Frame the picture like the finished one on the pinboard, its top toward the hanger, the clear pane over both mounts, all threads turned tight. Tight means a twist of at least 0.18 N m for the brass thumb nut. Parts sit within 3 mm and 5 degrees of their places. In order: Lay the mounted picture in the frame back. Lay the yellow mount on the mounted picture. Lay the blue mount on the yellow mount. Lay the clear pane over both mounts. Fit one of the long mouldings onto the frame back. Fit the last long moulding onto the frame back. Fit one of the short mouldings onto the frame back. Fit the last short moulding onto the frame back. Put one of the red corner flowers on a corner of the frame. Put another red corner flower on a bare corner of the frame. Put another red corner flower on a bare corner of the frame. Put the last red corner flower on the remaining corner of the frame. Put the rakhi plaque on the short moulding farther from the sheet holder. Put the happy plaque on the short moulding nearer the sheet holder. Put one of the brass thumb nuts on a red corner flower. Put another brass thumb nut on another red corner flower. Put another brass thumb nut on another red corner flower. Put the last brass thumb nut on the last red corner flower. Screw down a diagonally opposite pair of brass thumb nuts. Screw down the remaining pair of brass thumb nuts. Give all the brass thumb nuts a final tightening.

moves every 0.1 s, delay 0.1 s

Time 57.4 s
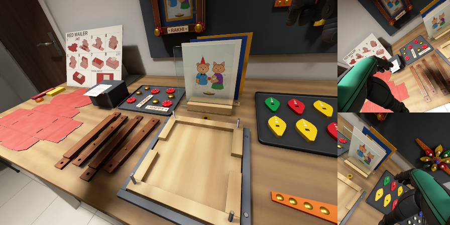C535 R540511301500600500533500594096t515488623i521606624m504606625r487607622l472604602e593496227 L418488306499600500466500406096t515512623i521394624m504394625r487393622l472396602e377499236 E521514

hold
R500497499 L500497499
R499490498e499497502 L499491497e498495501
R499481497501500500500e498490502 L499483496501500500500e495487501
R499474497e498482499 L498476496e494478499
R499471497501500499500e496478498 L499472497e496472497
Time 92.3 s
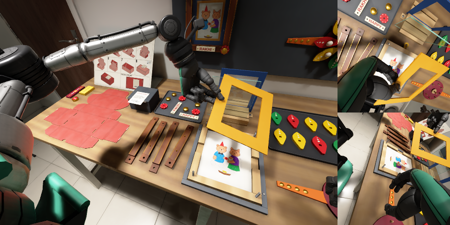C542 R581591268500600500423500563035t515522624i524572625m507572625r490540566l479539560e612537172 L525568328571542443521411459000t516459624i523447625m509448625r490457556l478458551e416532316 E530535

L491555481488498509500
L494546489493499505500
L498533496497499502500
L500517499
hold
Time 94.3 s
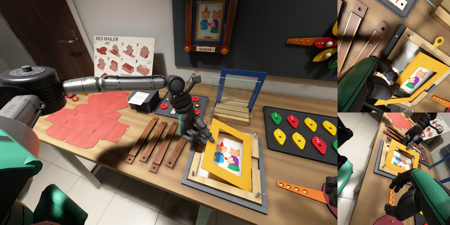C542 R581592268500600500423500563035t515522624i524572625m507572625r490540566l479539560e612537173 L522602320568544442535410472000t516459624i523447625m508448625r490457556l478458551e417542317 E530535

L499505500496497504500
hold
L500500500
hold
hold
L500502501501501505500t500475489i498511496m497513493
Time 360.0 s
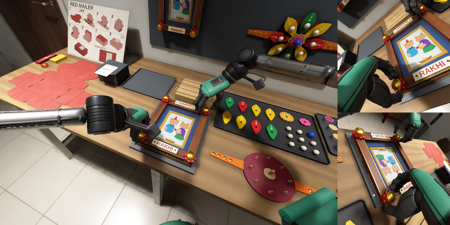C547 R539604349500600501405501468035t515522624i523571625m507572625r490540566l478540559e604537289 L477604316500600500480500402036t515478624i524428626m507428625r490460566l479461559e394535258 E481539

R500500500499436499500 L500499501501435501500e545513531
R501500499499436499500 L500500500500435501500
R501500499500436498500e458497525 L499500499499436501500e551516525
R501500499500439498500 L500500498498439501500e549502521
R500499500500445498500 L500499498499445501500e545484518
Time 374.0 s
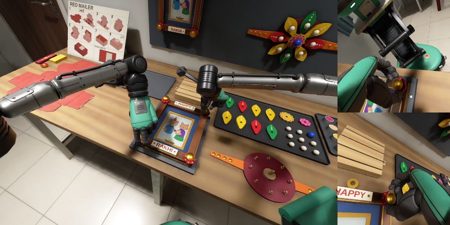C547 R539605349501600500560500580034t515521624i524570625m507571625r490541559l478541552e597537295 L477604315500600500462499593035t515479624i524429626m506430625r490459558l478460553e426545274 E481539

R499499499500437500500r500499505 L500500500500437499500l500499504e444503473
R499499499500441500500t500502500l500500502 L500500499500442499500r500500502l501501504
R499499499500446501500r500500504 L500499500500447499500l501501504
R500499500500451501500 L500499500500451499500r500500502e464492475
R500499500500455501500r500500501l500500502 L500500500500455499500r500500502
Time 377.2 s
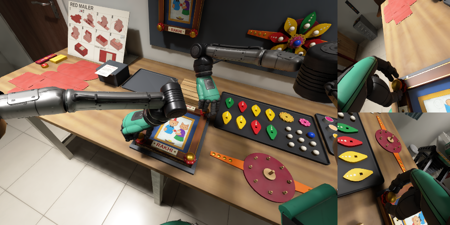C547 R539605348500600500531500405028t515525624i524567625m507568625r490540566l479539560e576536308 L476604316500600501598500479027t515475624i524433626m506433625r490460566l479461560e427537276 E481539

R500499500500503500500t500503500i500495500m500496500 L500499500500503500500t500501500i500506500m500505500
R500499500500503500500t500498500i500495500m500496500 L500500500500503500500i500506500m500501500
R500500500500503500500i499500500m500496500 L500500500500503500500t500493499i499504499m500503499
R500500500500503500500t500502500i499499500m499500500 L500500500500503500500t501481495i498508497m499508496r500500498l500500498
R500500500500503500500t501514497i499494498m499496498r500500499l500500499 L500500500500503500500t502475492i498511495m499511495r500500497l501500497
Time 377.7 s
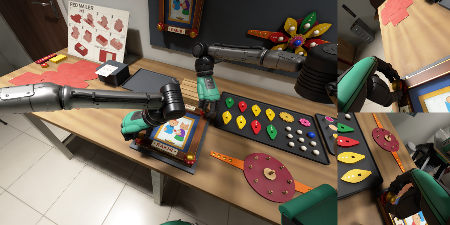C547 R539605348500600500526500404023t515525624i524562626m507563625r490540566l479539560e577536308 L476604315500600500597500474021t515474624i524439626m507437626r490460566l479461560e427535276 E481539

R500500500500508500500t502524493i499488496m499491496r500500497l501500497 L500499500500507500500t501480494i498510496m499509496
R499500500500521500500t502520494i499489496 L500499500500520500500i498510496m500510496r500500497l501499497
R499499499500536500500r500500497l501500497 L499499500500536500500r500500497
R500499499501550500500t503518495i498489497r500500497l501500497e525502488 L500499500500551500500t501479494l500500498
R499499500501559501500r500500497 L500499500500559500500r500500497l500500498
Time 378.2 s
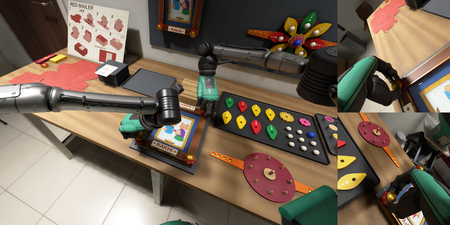C547 R539605348501600500499500400018t514528624i524561625m506562624r490540563l479539557e579537307 L476604316500600500586500449018t516472624i524440625m506438625r490460561l479460555e422533274 E481539

R499499500501563501500t504521493i497488496m500491496r500500497l500500498 L500499500500563500500t501476492i498511496m500511495l500500498
R500500500500564501500t504524492i497487495m500490496r500500497l500500498e545499468 L499500499500564499500t501473491i498512496m499512495r500499497l500499498e451487471
R500500500500564501500t505526490i497485494m500489495 L499500499500564499500t501472489i498514495m499513494l500499498
R500499501501562501500r500501498l500501498 L499500499501562499500e466486472
R500499501501555501500 L499500499501555499500t500473490r499499499l500499499
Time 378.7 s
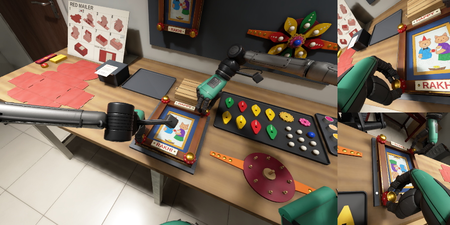C547 R538605348501600500413501452018t514529624i524561625m506562624r491539558l479539553e599537294 L477604315500600499498499400017t517471624i524440625m506438625r491459557l479460552e401526263 E481539

R500499500501548501500t504526491i497484494r499501499 L499500499500548499500m500514494
R500499500501541501500 L499500500500541500500
R500499500501535500500t503522493i497486495m500491496r499501499l500501499 L499500501500535499500r500499499
R500499500500531500500t503518495i497488496m500493497 L499500501500531499500e497511500
R500499500500532500500r500502499 L500500501500532499500e489537498
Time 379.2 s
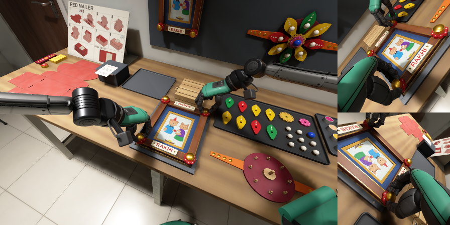C547 R538605348500600500404500529018t515529624i525562625m506562624r490541557l479540552e611537279 L477605315499600500427499432017t516470624i525440625m506437625r490458556l478459551e396518257 E481539

R500500500500534500500l500501500 L500500500500534499500e488555498
R500500500500536500500t504518494 L499500500500537499500
R500500500500539500500t504520494m499492497 L499500499500539500500
R500499500500542500500t504523492i497486495m499491496 L500500499500542500500
R500499501501546500500t504525491i497485494m499489496 L500500499500546500500
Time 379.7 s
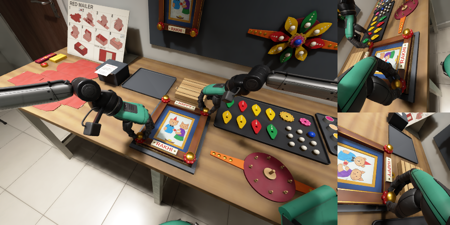C547 R538605348501600500437501577018t515529624i524562626m506562624r490542556l478542551e614537273 L477604315500600500401500485017t516470624i525440625m506437625r490458556l478459551e394537258 E481539

R500500501501549500500t504527490i497484494m500489495e490498518 L500500499500549500500e533512524
R500500501501553500500 L500500499500553500500
R501499501500558500500 L500500500500558501500t501476491i497512495m499514494r500499500e550501528
R501500500500562500500 L500500500500562500500t501473490i497513495m499515493
R501500500500564500500 L500500499500563501500e556495522
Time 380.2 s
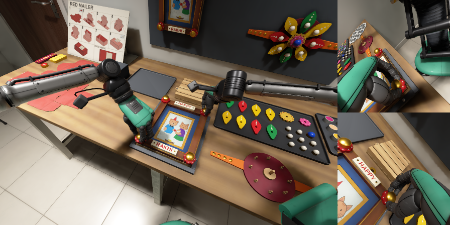C547 R539605348500600500517500598018t514529624i524561625m507561624r490542556l478542551e608537283 L477604315501600500425501566017t516471624i525440625m506438625r490457556l478459551e411544269 E481539

R500500500500560499500 L500500499500560501500i497513495
R500499500500554499500e460503533 L500499499501554501500m500514494
R500499499500540499500 L500499499500539501500e525502504
L500499499500520501500
R500499499499506500500
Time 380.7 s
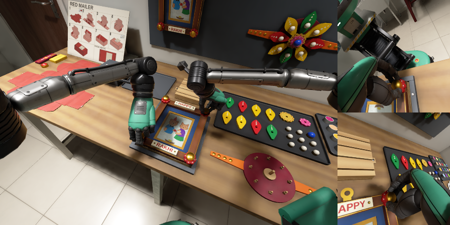C547 R539605348500600501590500544018t514529624i524561625m507561624r490542556l478542551e591538300 L476604315501600499508501600017t516471624i524441625m506438625r490457556l478459551e432542276 E481539

R500499499499501500500t506524492i497486495m499491497r500501499 L500499499501501501500
Rt506519494i498488496m499493498
Rt504514496i498491497m500495498 Lt499479493i498510497m499510496
R501499500500501500500t500505499i500496499m500498499r500499500 L500499500501501500500t500493498i499503499m500504499
R501499500500502500500t499500500i500500499m501500500 L501499500501502500500t500501500i500499500m500499500
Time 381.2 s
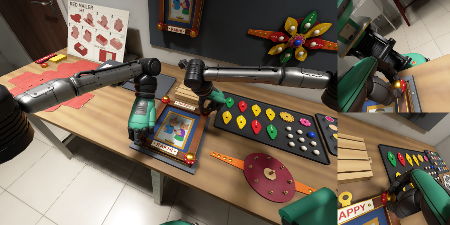C547 R539605348500600500592500539018t515528624i524562626m506562625r490543556l478542551e590538301 L476604315501600499513501599017t516471624i524440625m507438625r490457556l478459551e433543276 E481539

R501500500500501500500t499499500i500501500m500501500 L501499500501501501500t500501500i500499500m500499500
R501500500500497500500t499499500i500502500m500502500 L501500500501496501500t499501500i500499500m500498500
R501500500500483500500t499499499i500502500m500503499 L500500500500483501500t499502500i500498500m500498500
R500500500500468500500t500496500i500507500m500506500r500500502l500499501 L500500500500468500500t499505499i500493499m500494499r500501501l500501501
R500500500500452500500t500494500i500508500m500507500r500499504l500500503 L500500500500452500500t499507499i500489499m500492499r500500503l500501504e466506491
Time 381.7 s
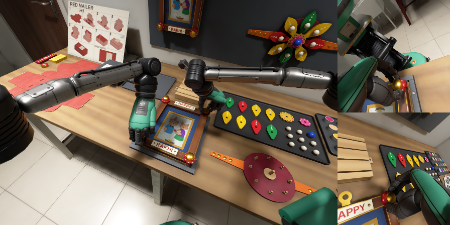C547 R539605348500600500589500545024t514525624i524564626m506564625r490542556l478542551e591538300 L477604315500600500506500600023t516474625i525437626m507436626r490457556l478459551e433544276 E481539

R500499500500442500500t501496500m500506501l500499504 L500500500501442500500t499503500i499492500m500494500r500502506l500501503
R500499499500437500500t501499500r500499506l501497504 L500499500500437500500r500501503l501501506e445505479
R499499499500437500500l501498504 L500500500500436499500r500503504
R499499499500440500500r500499504l501499504 L500499500500439499500i500501500r500502503l501501504e447500471
R499499500500444500500r500500502 L500499500500444499500r500501503l500500502
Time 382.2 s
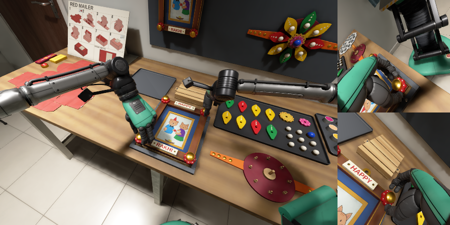C547 R539605348501600499515501599036t515521624i524572626m507572626r490541563l479539556e608537283 L477604315499600500423499563036t515479624i524428625m507428625r490459562l479461558e411547269 E481539

R500499500500449501500r500500502 L500499500501449499500r500500502l500500501
R501499500500454502500l500500501 L500500500501454499500e470488478
R501499500500458501500 L500499500501458499500r500499502
R500500501500459501500 L500500500500459500500
R499500501500458501500 L500500500500458500500
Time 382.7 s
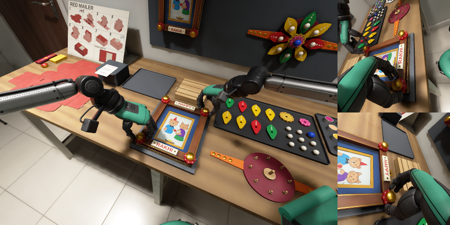C547 R539605348501600500435501576035t515521624i524572626m507572626r490540566l479539559e614537274 L477604315500600500402500483036t515479624i524428625m507428625r490460565l479461559e394542257 E481539

R500500500500458501500 L500500500500458500500e492487493
R500499500500458500500e488497521 L500499499500459499500
R499499500500457500500 L500500499500457500500
R499498500500453500500 L499499501500453500500
R499501498499449500500 L500500501500449500500
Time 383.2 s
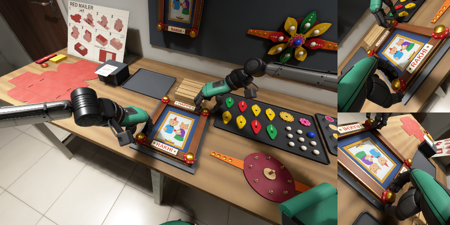C547 R539605349501600500401501515035t515521624i524572626m507572626r490540566l479539560e609536282 L477604315499600500437499422036t515479624i524428625m507428625r490459566l479461559e390537254 E481539

R500500500500444500500 L500499502500443500500e524514521
R500500500500439500500 L500500501500438500500
R500500499500436500500e455500538 L500499501501435501500e544515532
R500500499499435499500 L499500499500435501500
R501499500500436498500 L500500499499436501500e552511527
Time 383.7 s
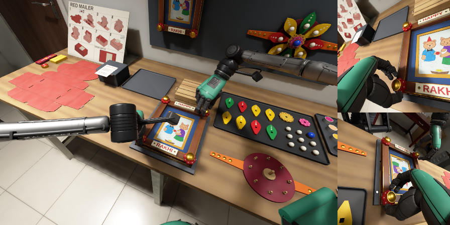C547 R538605348499600501432500427035t515521624i524572626m507572626r490540566l479539560e593538299 L477604316501600500530500405036t515479624i524428625m507428625r490459566l479461559e403545264 E481539

R500499500500439498500 L500500498499438501500e551492524
R501500499500445499500 L500499499499444502500e546477521
R501500499500454499500 L500499498499454502500e537475515
R501500500500472498500 L500499499499472501500
hold
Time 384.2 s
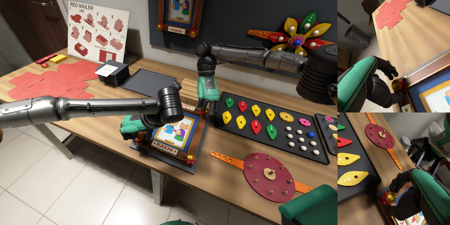C547 R539605348499600500523500403035t515521624i524572626m507572626r490540566l479539560e577536308 L476605315500600501596500471036t515479624i524428625m507428625r490459566l479461559e425541275 E481539

R500500500500498499500
hold
hold
hold
hold
R500500500501502500500t500503500i500496500m500496500 L500500500500501499500t500497500i500503500m500504500e500494501
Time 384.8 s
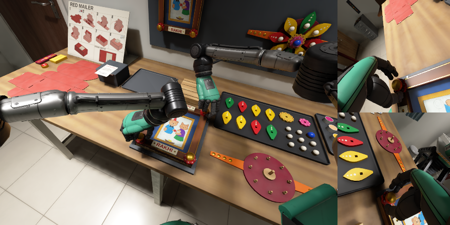C547 R539605348500600500533500406035t515521624i524572626m507572626r490540566l479539560e576536308 L476604315500600500598500481036t515479624i524428625m507428625r490459566l479461559e427540275 E481539

R500500500501503500500t500505500i500494500m500494500 L500500500500502499500t500495500i500505500m500505500e500490501
R500500500500503500500 L500500500500503500500m500505500e501489501
R500499500500503500500t500504500i500494500m500494500 L500499500500503500500t500496500i500505500m500505500e500490500
R500500500500503500500t500504500i500494500m500494500 L500500500500503500500t500496500i500505500m500505500
R500500500500503500500t500499500i500494500m500494500 L499499500500503500500t499496500i500505500m500505500
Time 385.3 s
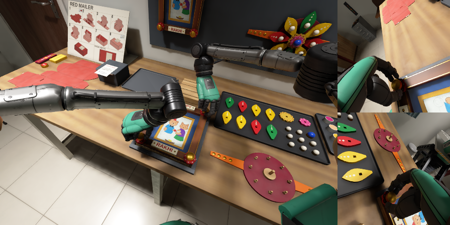C547 R539605348501600501528500404023t515526624i524565626m507564626r490540566l479539560e576536308 L476604315500600500597500477024t515474624i524435625m507435626r490459566l479461559e427536276 E481539

R500500499500503500500i500494500m500499500 L499500499500503500500t500501500i500505500m500506500
R500500500500503500500t501506499i499497499m500496498 L499500500500503500500i500505500m500500499
R500500500500503501500t502519495i498494497m499492496r500500498l500501498 L500500500500503500500t500493498i499502499m500503498
R500500501500505501500t503528491i498490495m499488494r500500497l501500497 L501500500500506500500t500481495i498506498m499507497r500500498l500500498
R499500500500519500500t502521494i498491497m499490496l501501497 L501500500500519500500t501472491i498510496m499512495r500500497
